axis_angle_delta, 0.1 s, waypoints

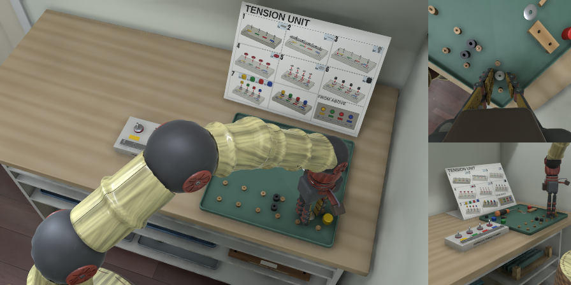R 606 -255 26, 0 0 -100, 87 -49 0, 31. Camera 35 -401 1153, 44 35 -83, 60 -80 -3

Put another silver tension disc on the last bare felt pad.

position: 0.0 0.0 -0.3; rotation: 0.56 0.30 0.77 0.7
